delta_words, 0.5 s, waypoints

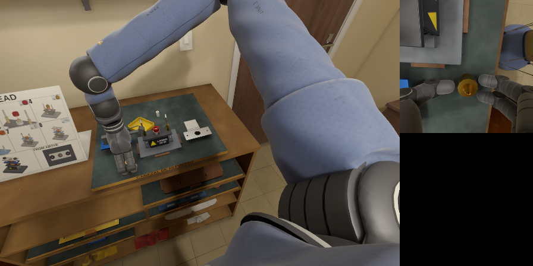R -266 554 398, 2 100 -4, 33 -5 -94, 40, tips 0 -32 158, 15 30 160, -15 30 160. Base. Camera 588, 0 70 71, 100 0 0

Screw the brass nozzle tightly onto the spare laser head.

R right 1 down 4 near 1 tipaway 0 close 6t500505500i500496500m500496500 B500500500
